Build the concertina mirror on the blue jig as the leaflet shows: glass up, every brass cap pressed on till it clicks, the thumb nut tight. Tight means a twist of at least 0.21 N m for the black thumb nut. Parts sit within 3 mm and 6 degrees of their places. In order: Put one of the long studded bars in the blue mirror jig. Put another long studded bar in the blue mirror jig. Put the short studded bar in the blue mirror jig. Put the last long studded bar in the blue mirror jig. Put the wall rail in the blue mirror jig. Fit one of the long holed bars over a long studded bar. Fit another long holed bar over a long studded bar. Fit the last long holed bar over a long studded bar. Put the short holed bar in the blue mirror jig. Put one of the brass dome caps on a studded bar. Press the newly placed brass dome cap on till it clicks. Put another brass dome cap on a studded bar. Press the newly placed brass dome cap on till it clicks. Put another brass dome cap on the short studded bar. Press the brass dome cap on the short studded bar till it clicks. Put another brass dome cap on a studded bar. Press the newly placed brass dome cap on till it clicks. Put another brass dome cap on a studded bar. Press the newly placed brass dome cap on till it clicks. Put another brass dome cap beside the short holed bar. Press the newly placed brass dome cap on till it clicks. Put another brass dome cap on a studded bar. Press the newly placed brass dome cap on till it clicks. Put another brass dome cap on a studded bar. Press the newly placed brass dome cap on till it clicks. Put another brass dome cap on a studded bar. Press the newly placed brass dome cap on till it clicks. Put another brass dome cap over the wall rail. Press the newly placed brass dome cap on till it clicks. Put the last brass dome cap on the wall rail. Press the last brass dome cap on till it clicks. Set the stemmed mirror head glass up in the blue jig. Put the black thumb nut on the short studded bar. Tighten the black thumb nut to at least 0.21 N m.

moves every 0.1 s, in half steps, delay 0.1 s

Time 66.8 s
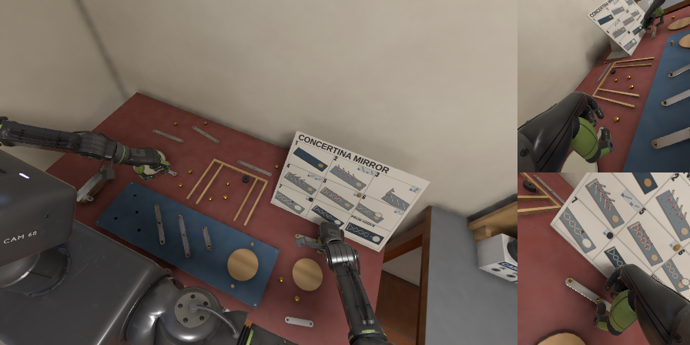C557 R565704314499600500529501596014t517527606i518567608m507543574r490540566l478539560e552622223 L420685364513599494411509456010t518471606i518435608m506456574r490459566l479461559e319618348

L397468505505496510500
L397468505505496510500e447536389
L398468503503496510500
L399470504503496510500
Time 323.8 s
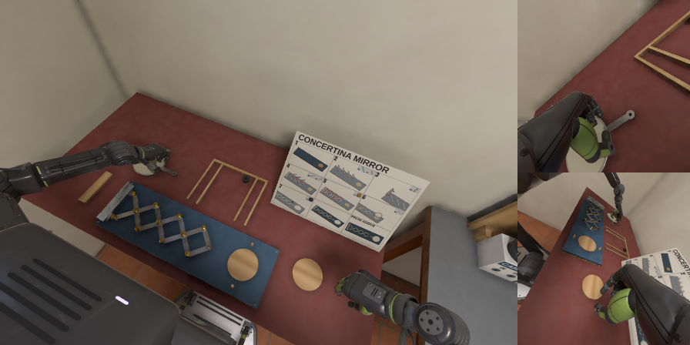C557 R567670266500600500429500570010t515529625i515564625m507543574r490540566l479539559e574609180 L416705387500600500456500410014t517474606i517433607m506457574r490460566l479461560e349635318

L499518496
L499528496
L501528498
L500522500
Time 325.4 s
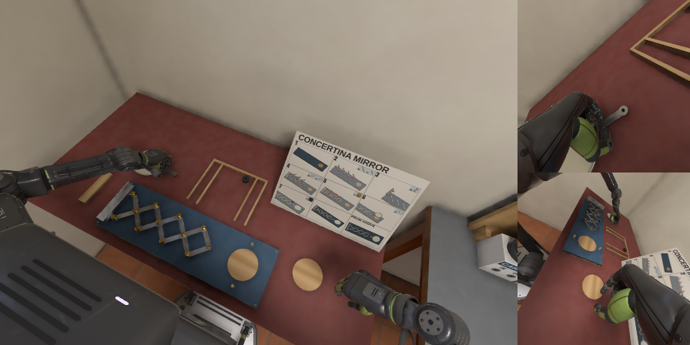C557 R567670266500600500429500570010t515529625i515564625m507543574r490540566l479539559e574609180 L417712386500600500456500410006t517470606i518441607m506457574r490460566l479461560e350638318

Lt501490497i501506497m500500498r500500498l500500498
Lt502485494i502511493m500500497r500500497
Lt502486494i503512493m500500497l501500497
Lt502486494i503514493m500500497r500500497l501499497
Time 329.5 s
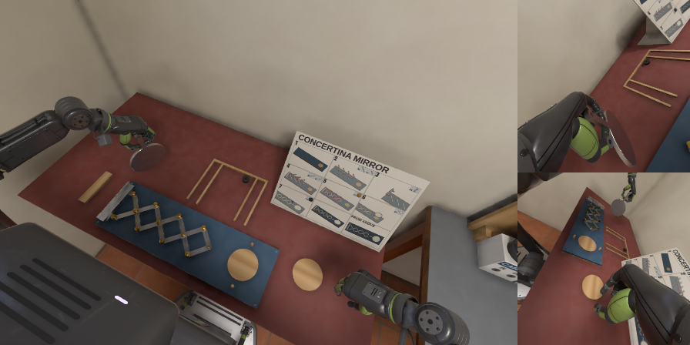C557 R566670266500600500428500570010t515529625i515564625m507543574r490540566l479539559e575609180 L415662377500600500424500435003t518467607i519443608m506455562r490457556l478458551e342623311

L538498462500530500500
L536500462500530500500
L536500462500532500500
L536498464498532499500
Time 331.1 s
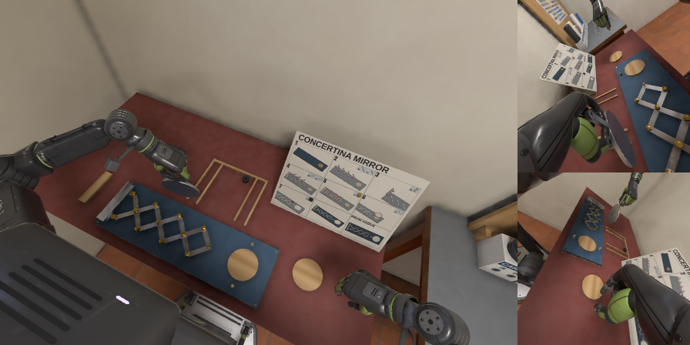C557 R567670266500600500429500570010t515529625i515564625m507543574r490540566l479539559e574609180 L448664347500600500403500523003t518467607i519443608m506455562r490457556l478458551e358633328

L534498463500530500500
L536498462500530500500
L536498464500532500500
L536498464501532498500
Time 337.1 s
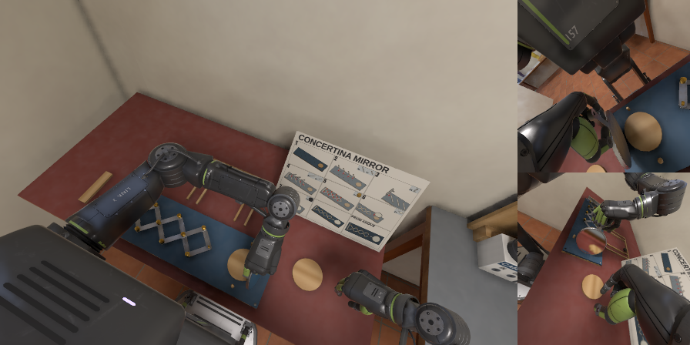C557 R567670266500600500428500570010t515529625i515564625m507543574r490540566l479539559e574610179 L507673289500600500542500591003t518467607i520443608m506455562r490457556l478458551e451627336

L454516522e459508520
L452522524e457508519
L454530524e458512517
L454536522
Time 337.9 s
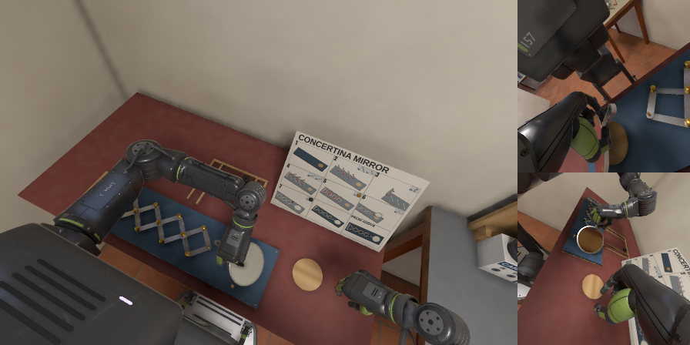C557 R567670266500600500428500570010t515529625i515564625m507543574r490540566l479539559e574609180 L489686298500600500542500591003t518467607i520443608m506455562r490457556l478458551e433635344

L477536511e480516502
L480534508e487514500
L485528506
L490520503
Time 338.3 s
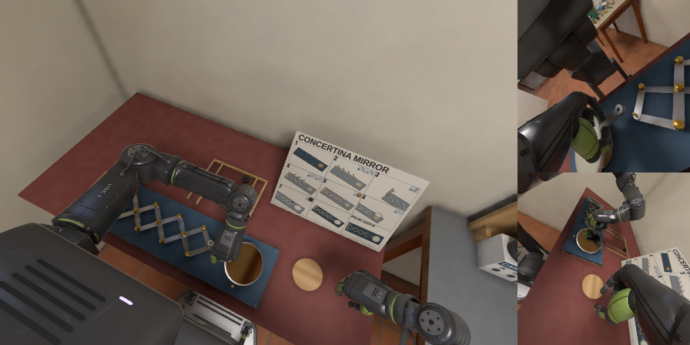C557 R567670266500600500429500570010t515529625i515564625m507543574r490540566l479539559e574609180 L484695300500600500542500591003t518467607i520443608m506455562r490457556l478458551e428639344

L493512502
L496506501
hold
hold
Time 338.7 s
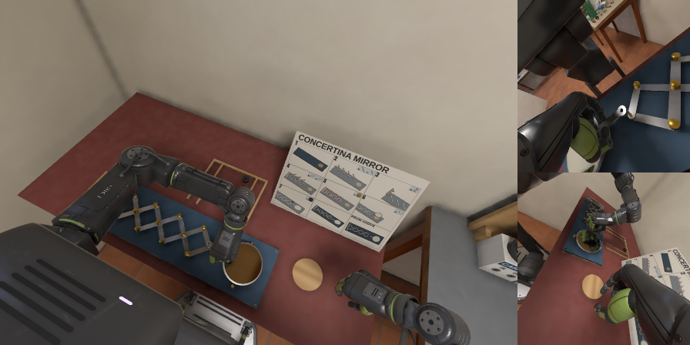C557 R567670266500600500428500570010t515529625i515564625m507543574r490540566l479539559e574609180 L483698301500600500542500591003t518467607i520443608m506455562r490457556l478458551e427640344

hold
L496500499t503486492
L494504498
L494508500
L494506500
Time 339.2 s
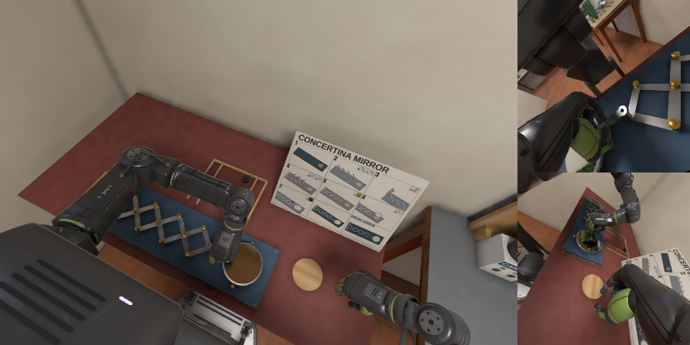C557 R567670266500600500429500570010t515529625i515564625m507543574r490540566l479539559e574609180 L482699301500600500542500591003t519467607i520443608m506455562r490457556l478458551e426641344

L496504499
L496504499
L496504499
L498506499
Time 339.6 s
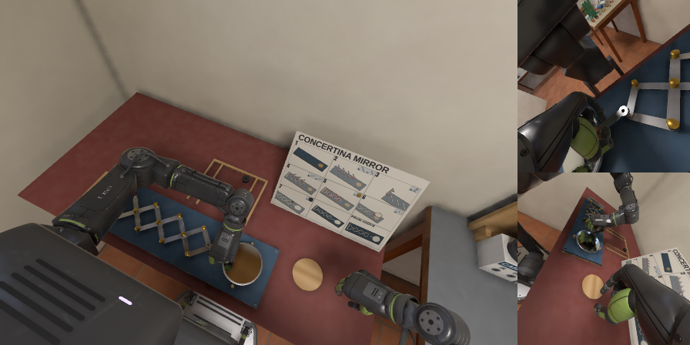C557 R567670266500600500428500570010t515529625i515564625m507543574r490540566l479539559e574609180 L482701301500600500542500591003t519467607i520443608m506455562r490457556l478458551e426642344

L498508499
L498508499
L496508499
L498506499
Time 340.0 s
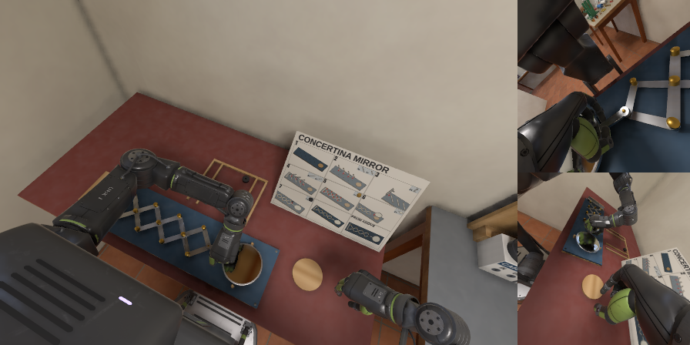C557 R567670266500600500429500570010t515529625i515564625m507543574r490540566l479539559e574609180 L482703301500600500542500591003t519467607i520443608m506455562r490457556l478458551e426643343

L498502499
L498500499
hold
hold
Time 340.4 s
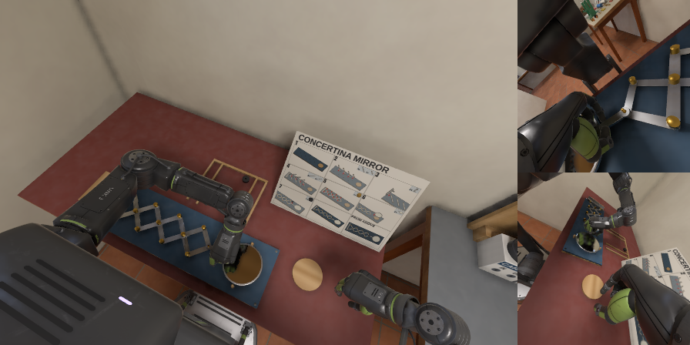C557 R567670266500600500429500570010t515529625i515564625m507543574r490540566l479539559e574609180 L482704301500600500542500591003t519467607i520443608m506455562r490457556l478458551e426643343

hold
L496498499t501492496i500508495
Lt500499500i500501500
Lt500502500i500498500
Lt500504500i500496500
Lt500507500i500491500m500501502r500501502l500501501
L498498499t499504500i498493500m500501507r500502503l500501504
Lm500501509r500502507l500501503
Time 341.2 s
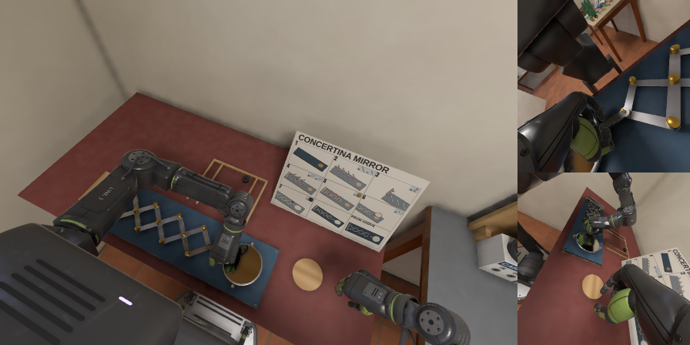C557 R567670266500600500429500570010t515529625i515564625m507543574r490540566l479539559e574609180 L482704301500600500543500591009t519471607i520439608m506455562r490457556l478459551e426644343

Lt499499499m500501507r500500505l501501505
Lm500500505r500501503l500500503
Lm500500503r500500502l500500503
L498496499r500500502l500500502
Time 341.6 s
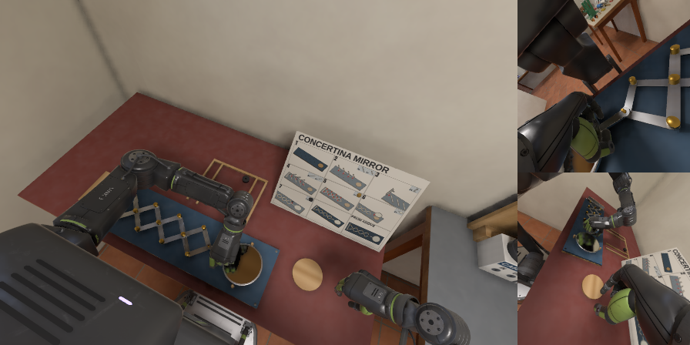C557 R567670266500600500429500570010t515529625i515564625m507543574r490540566l479539559e574609180 L482704301500600500542500591012t518472606i518434608m506457572r490458562l478460556e426644343

L498492499m500500502r500500502
L496482499r500500502
L496466499l501500501
L498450499r500501501
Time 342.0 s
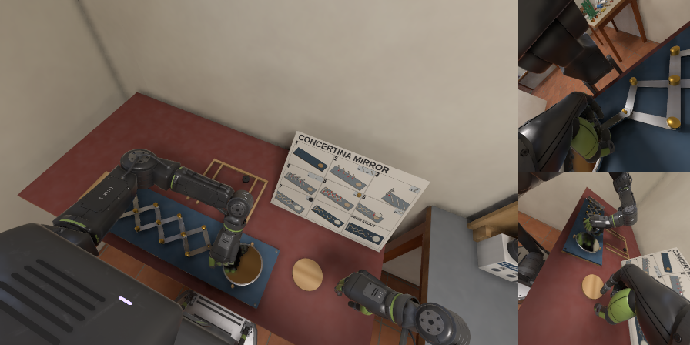C557 R567670266500600500428500570010t515529625i515564625m507543574r490540566l479539559e574609180 L482702301500600500543500591011t518472606i518434608m506457574r490459565l478460558e426643343

L498436499r500501501
L496436499l500501501e501464509
L496446499e502466507
L498464499
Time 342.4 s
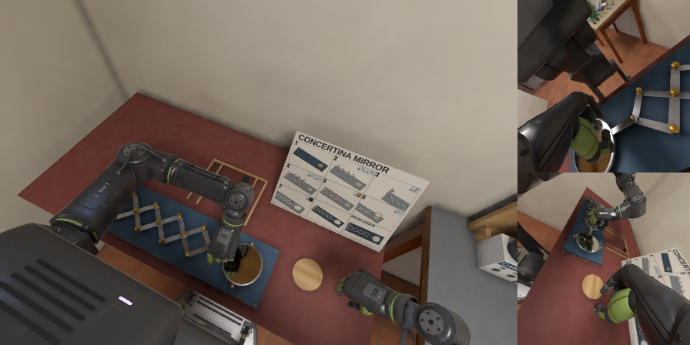C557 R567670266500600500428500570010t515529625i515564625m507543574r490540566l479539559e574609180 L482690301500600500543500591011t518472606i518434608m506457575r490460566l479460559e426637345

L498482499
hold
hold
hold
Lt500502504i499497505m500500503
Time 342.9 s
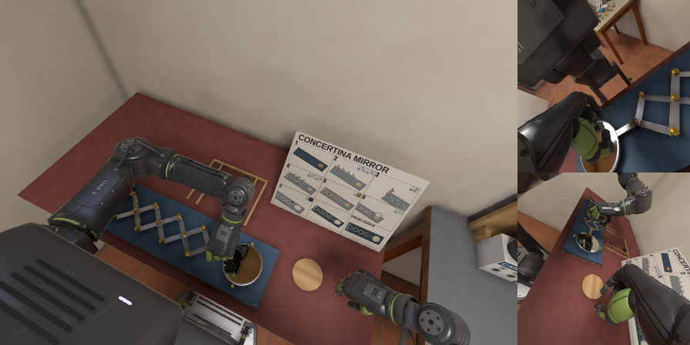C557 R567670266500600500429500570010t515529625i515564625m507543574r490540566l479539559e574609180 L482686301500600500542500591011t518472606i518434608m506457575r490460566l478461560e426634345

Lt500511513i499485514m499497519
Lt500526517i502470517m498476541
Lt499534513i505466511m499453545
Lt498529505i505476503m501441531
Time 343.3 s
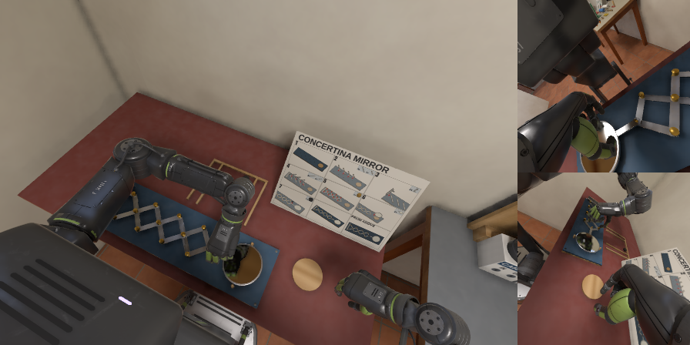C557 R567670266500600500428500570010t515529625i515564625m507543574r490540566l479539559e574609180 L482686301500600500542500591044t518489622i518412625m505447605r490460566l478461560e426634345

Li505490499m502463511
Lt498507499i503497499m501478501
hold
hold
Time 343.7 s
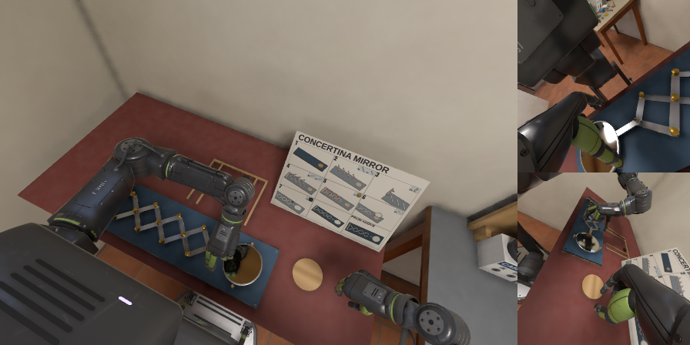C557 R567670266500600500429500570010t515529625i515564625m507543574r490540566l479539559e574609180 L482686301500600500542500591096t515512623i524395625m506397625r490460566l478461560e426634345

L499498502500498500500t500498501i500501501m500501500
L501498515500492500500t500483501i500511500m500512500
L504498531500484500500t500484501
L508500545500476500500t500487501i500511500m500512500
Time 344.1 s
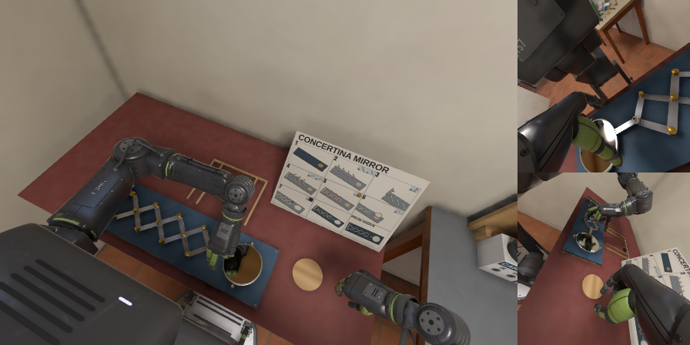C557 R567670266500600500429500570010t515529625i515564625m507543574r490540566l479539559e574609180 L483686303500600500539500592088t515505624i524403626m506401625r490460566l478461560e425634346

L509500554500470500500i500511500m500512500
L512500559501466498500t500494499i500512500m500512500
L513500561501464498500t500500498i500511500m500512500
L512500563500464500500t500495499i500511500m500512500e482492504
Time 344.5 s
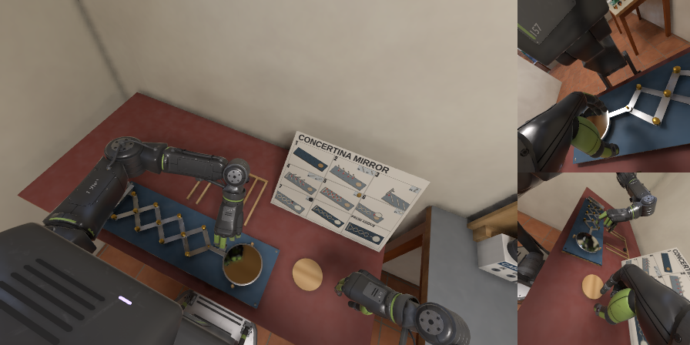C557 R567670266500600500428500570010t515529625i515564625m507543574r490540566l479539559e574609180 L485686315500600500517500599062t515493625i524418625m506415625r490460566l478461560e420634346

L511500565500464500500t500491500i500506500m500512500
L513500566501464498500i500505500m500505500
L514500564501464498500t500490500i500504500m500504500
L512500563502462501500t500500499i500502500
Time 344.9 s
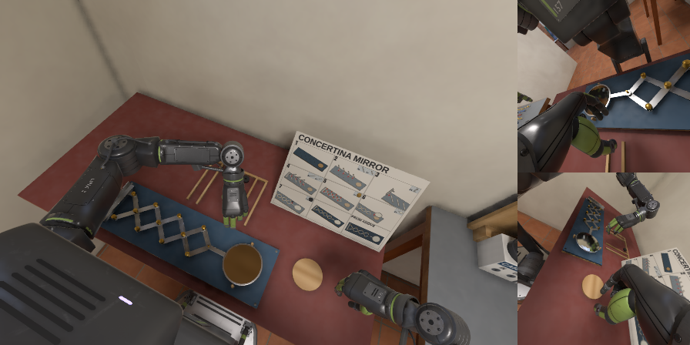C557 R567670266500600500429500570010t515529625i515564625m507543574r490540566l479539559e574609179 L488687330500600499490501599044t515485625i524426626m506427625r490460566l478461560e416634347

L512500563502462501500t501491498i500507499m500507498r500500498l500500498
L514500564501464498500t500495500i500501500m500501500r500499500l501500500e497494501
L514500564501464498500t500495500r500500501e497490501
L511500565500464500500t500496500i500501500m500501500r500500501
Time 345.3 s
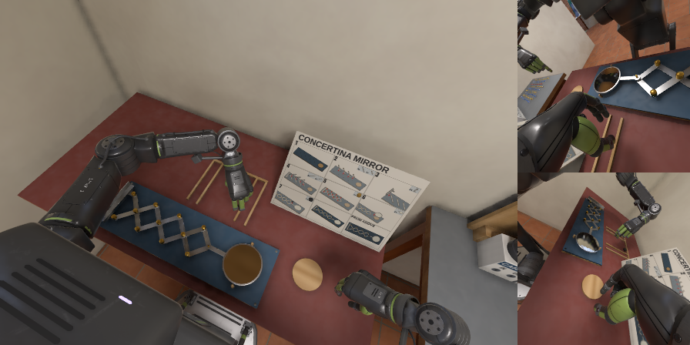C557 R567670266500600500429500570010t515529625i515564625m507543574r490540566l479539559e574609179 L492687344500600499463501593032t515478624i524430625m506431625r490460565l479461559e415633347

L511500565500464500500t499500500i500499500m500499500
L514498564503464499500t500501500
L512500563503462499500t500501500
L512502563501462498500
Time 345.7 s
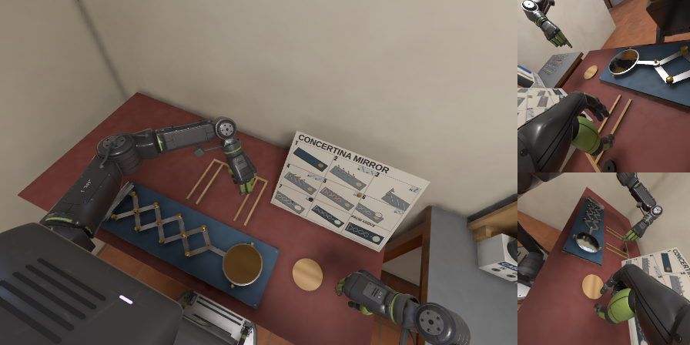C557 R567670266500600500429500570010t515529625i515564625m507543574r490540566l479539559e574609179 L495688358500600500439500579033t515478624i524429625m506429625r490460566l479461560e416633347

L512508563500464500500
L513516560502464501500
L512526553502464501500
L505534540503468499500e507508498
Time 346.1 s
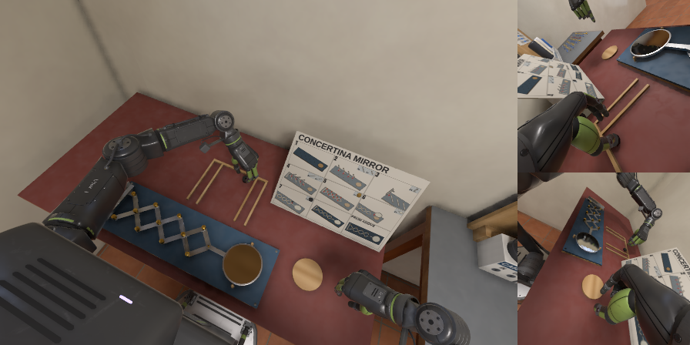C557 R567670266500600500429500570010t515529625i515564625m507543574r490540566l479539559e574609179 L498691371499600499419500559033t515477624i524429625m506429625r490460566l479461560e419634347

L502536524501474498500
L501534511501480498500
L499532502501484498500
L498518499
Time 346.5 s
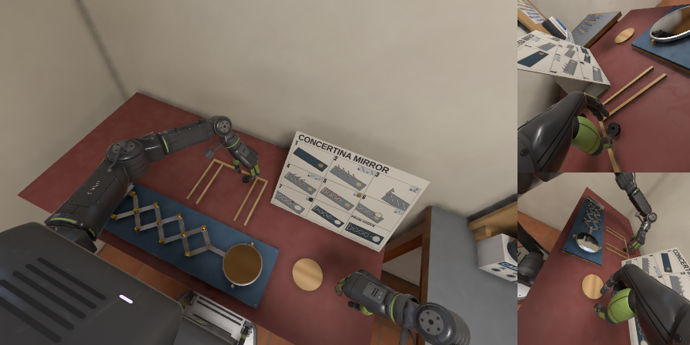C557 R567670266500600500429500570010t515529625i515564625m507543574r490540566l479539559e574609179 L499699376500600499410500544033t515477624i524429625m506429625r490460566l479461560e420637346

L496506499
hold
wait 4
L496496499
hold
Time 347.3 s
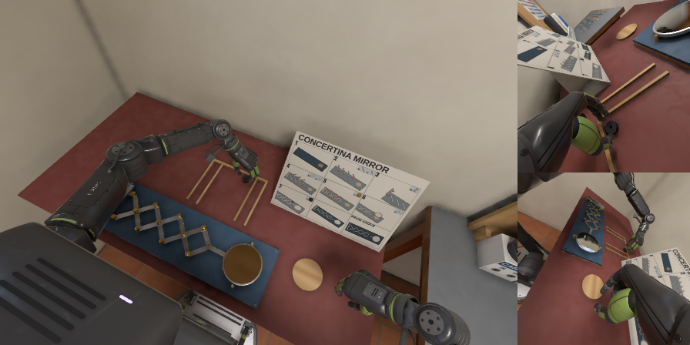C557 R567670266500600500429500570010t515529625i515564625m507543574r490540566l479539559e574609179 L499700376500600500409500542033t515477624i524429625m506429625r490460566l479461560e419638346

hold
hold
L498506499
L498520499
L498528499501500503500
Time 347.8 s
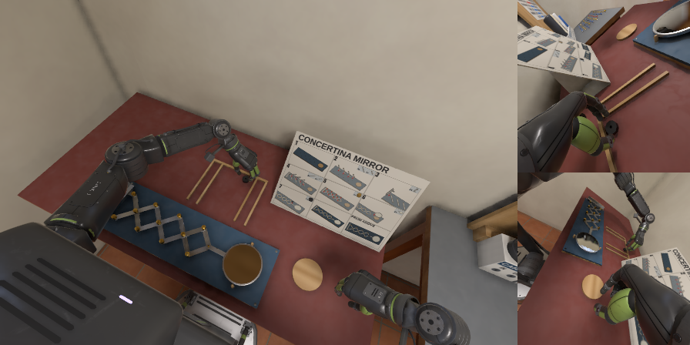C557 R567670266500600500429500570010t515529625i515564625m507543574r490540566l479539559e574609179 L499701376500600500409500542033t515477624i524429625m506429625r490460566l479461560e419639346

L498526499
L498522499500500500500
L498516499
L498510499
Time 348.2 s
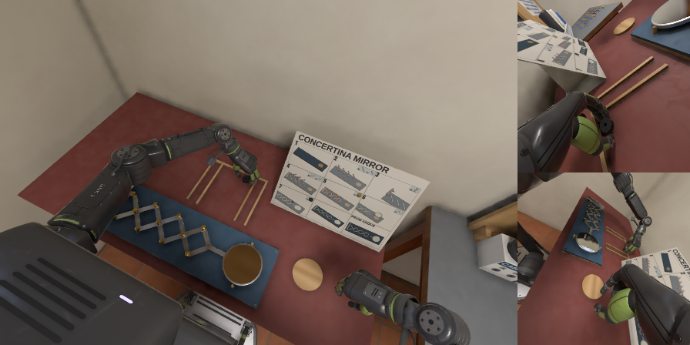C557 R567670266500600500429500570010t515529625i515564625m507543574r490540566l479539559e574609179 L499707376499600500409499542033t515477624i524429625m506429625r490460566l479461560e421642345

L496506499
Lt500496500i500504500m500504500
L496504499
L496502499m500504500
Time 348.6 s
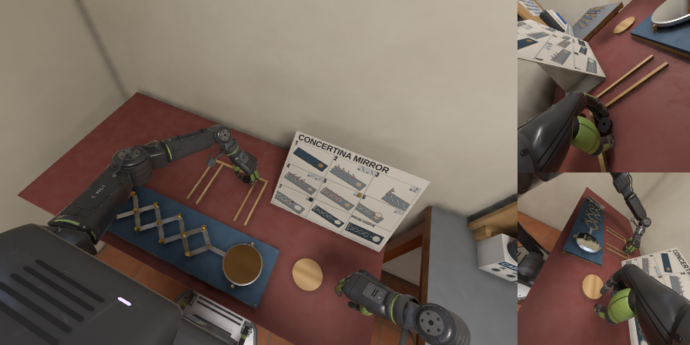C557 R567670266500600500428500570010t515529625i515564625m507543574r490540566l479539559e574609179 L499708376500600500409500542033t515477624i524429625m506430625r490460566l479461560e422642344

Lt500496500i500505500m500505500
Li500505500
L496500499t500496500i500505500m500505500
Lt500501500i500506500m500499500
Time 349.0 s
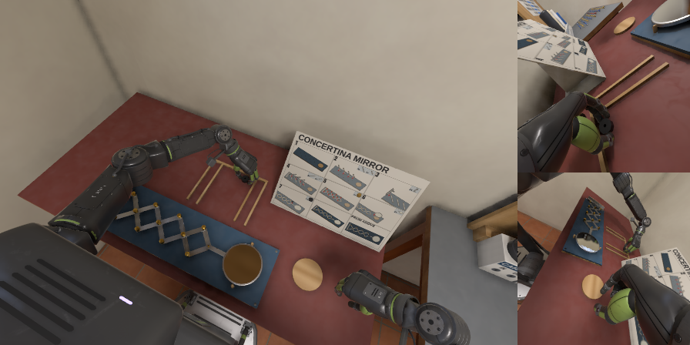C557 R567670266500600500428500570010t515529625i515564625m507543574r490540566l479539559e574609179 L499707376500600500409500542025t515474624i524433626m506435625r490460566l479461560e421642344

Li500506500
Lt500496499i499502499m500502499
Lt501490498i499503498m500505498r500500498l500500498
Lt501485497i499504498m500507498r500500497l500500497
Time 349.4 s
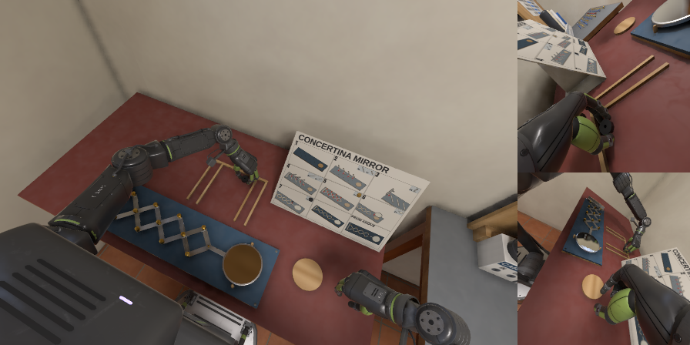C557 R567670266500600500429500570010t515529625i515564625m507543574r490540566l479539559e574609179 L499707376500600500409500542025t515476624i524437626m506434625r490460566l479461560e421642344

Lt501487497
Lr500500497l501500497
Li499505499r500500497
Ll501499498
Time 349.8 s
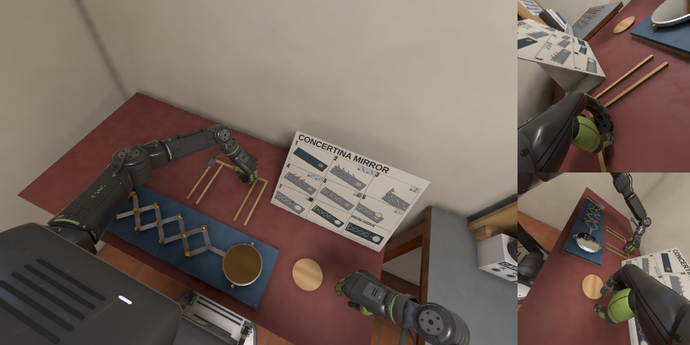C557 R567670266500600500428500570010t515529625i515564625m507543574r490540566l479539559e574609179 L498708377499600500409500542022t515473624i524437625m506436625r490460563l479461557e421642344

Lr500500497l500500498
hold
L498494499m500506498r500500497l500500498
L498488499
L499474497
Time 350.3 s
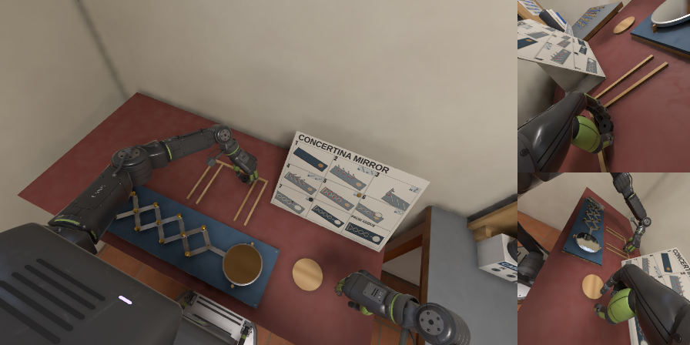C557 R567670266500600500429500570010t515529625i515564625m507543574r490540566l479539559e574609179 L499707376499600500409499542022t515473624i524437625m506436625r491460559l479461553e421642344

L497456497r499499499l500499499
L491438489500498500500
L484426471500494500500
L476432447501492498500r500499499l500499499e427464511
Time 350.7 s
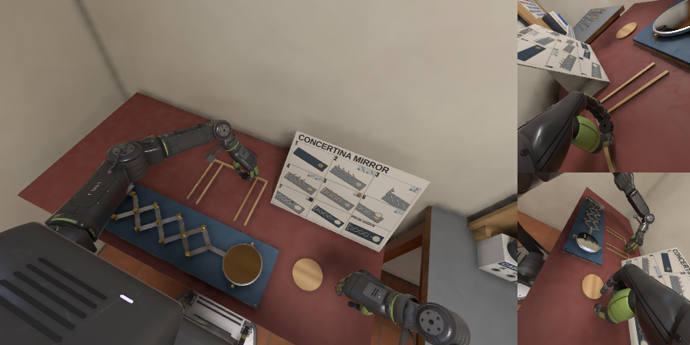C557 R567670266500600500429500570010t515529625i515564625m507543574r490540566l479539559e574609179 L498699376499600500409499541022t515473624i524437625m506436625r490460558l479460552e418638346

L465454423500490500500e416468505
L459476404498488499500e411474499
L457490397498488499500r500498499
L454498393498488499500
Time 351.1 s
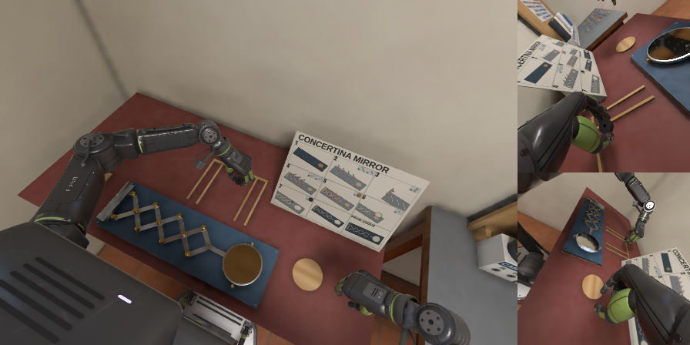C557 R567670266500600500428500570010t515529625i515564625m507543574r490540566l479539559e574609179 L492689361500600501406499534022t515473624i524437625m506436625r490459557l478459551e400631347

L456496394498488499500
L456500394498488499500
L458500395498488499500
L456500394497488501500e460492488
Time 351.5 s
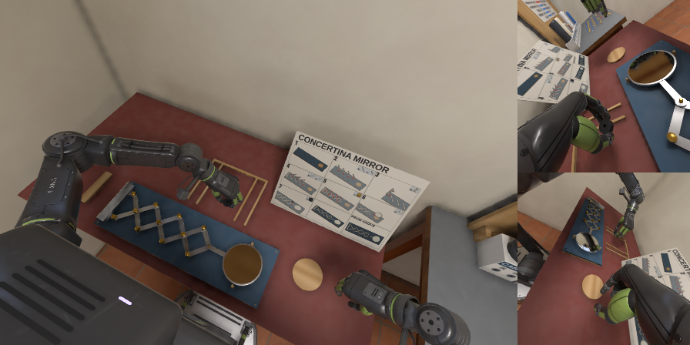C557 R567670266500600500429500570010t515529625i515564625m507543574r490540566l479539559e574610179 L483689338500600501403500525022t515473624i524437625m506436625r490457556l478459551e386629344

L455500396497488501500
L460500406500488500500
L465508416500490500500
L473514438498492499500
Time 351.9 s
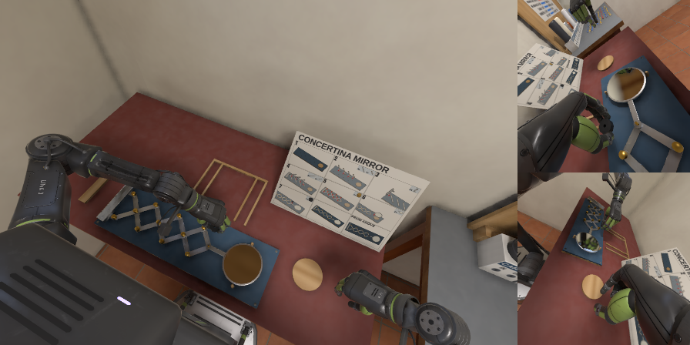C557 R567670266500600500428500570010t515529625i515564625m507543574r490540566l479539559e575609180 L475689316500600501401500516022t515473624i524437625m506436625r490457556l478459551e379629342

L480522459
L489520477499498502500
L495510490499498502500
hold
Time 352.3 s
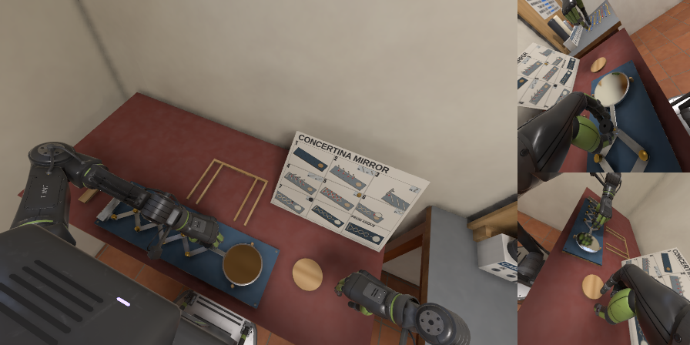C557 R567670266500600500428500570010t515529625i515564625m507543574r490540566l479539559e574609180 L471693306500600500401500512022t515473624i524437625m506436625r490457556l478459551e377635340

L497500501
hold
L497502501
L499506502
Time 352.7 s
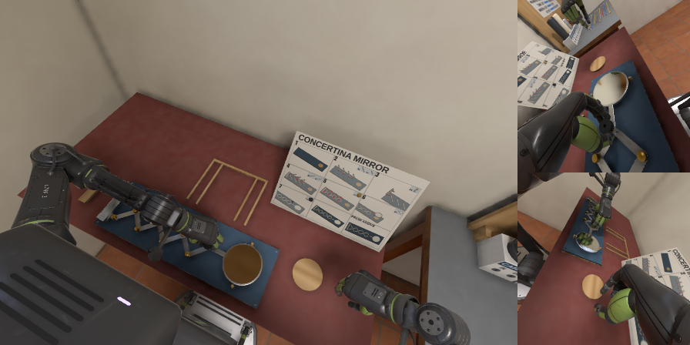C557 R567670266500600500428500570010t515529625i515564625m507543574r490540566l479539559e574609180 L471693306499600500401499512022t515473624i524437625m506436625r490457556l478459551e377635340

L499508502
L497510501
L496510499
L496508499
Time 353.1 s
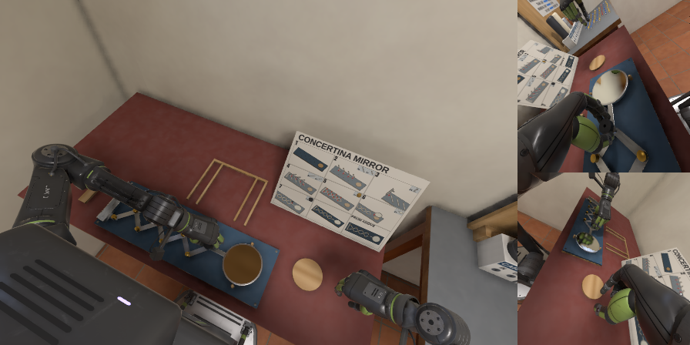C557 R567670266500600500429500570010t515529625i515564625m507543574r490540566l479539559e574609180 L471696307499600500401499512022t515473624i524437625m506436625r490457556l478459551e378636340

L498506499
L497506501
L498506499
L498504499
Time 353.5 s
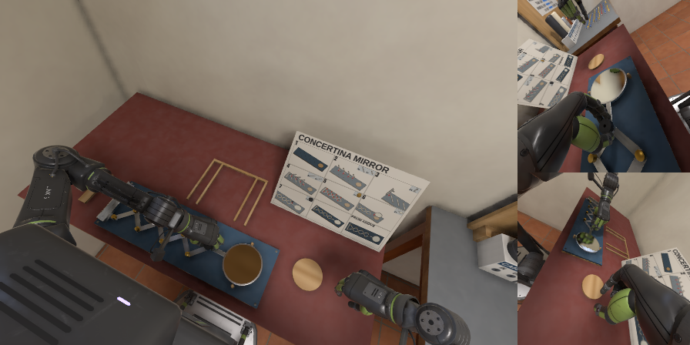C557 R567670266500600500429500570010t515529625i515564625m507543574r490540566l479539559e574609180 L471697307499600500401499512022t515473624i524437626m506436625r490457556l478459551e377637340

L498504499
hold
L498498499
hold
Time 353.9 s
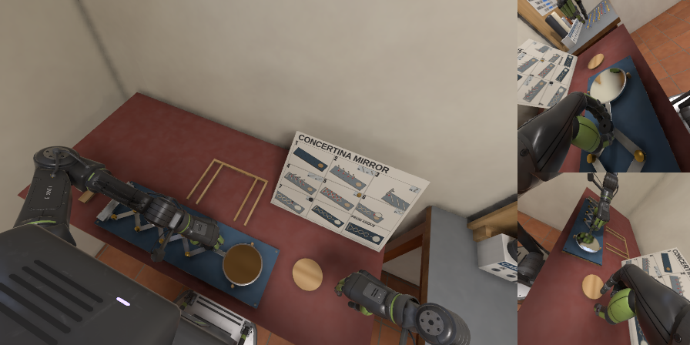C557 R567670266500600500429500570010t515529625i515564625m507543574r490540566l479539559e574609180 L471698307500600500401500512022t515473624i524437625m506436625r490457556l478459551e377638340

hold
hold
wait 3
L497500501500510500500
L497500501500526500500
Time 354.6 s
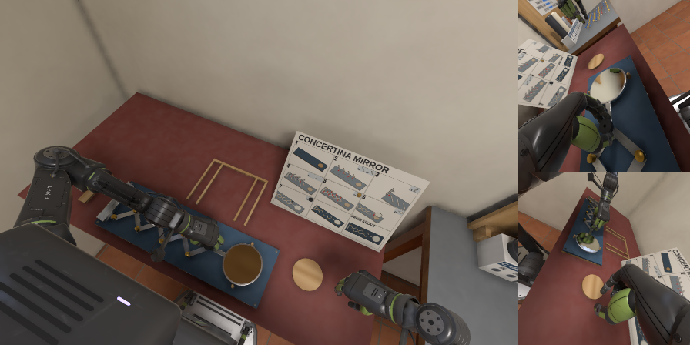C557 R567670266500600500428500570010t515529625i515564625m507543574r490540566l479539559e574609180 L471698307499600500401499513022t515473624i524437625m506436625r490457556l478459551e378638340

L498500499500550500500
L498500499500576500500
L497500501500590500500
L497500501500594500500
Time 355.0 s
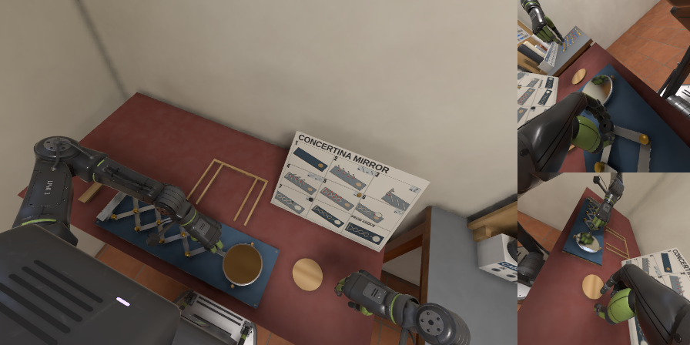C557 R567670266500600500429500570010t515529625i515564625m507543574r490540566l479539559e574609180 L471698307499600500415499553022t516473624i524437626m506436625r490457556l478459551e381631342

L497500501500594500500t498489498m500506498
L498500499500596500500
L498500499500596500500
L498500499500596500500
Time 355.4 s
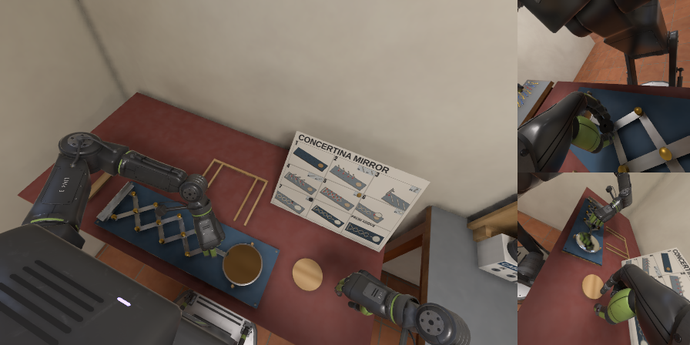C557 R567670266500600500428500570010t515529625i515564625m507543574r490540566l479539559e574609180 L471698307500600500469500595022t516473625i524436626m506436625r490457556l478459551e394631346

L498500499500596500500
L498500499500594500500
L498500499502594501500
L498500499502596501500
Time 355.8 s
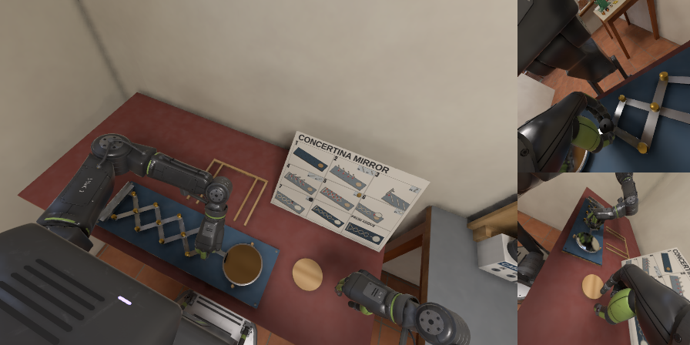C557 R567670266500600500428500570010t515529625i515564625m507543574r490540566l479539559e574609180 L471698307500600499537500593022t516473625i524436626m506436625r490457556l478459551e411633347

L498500499502596501500
L498500499502596501500
L498500499502596501500
L498500499502596501500t497489497
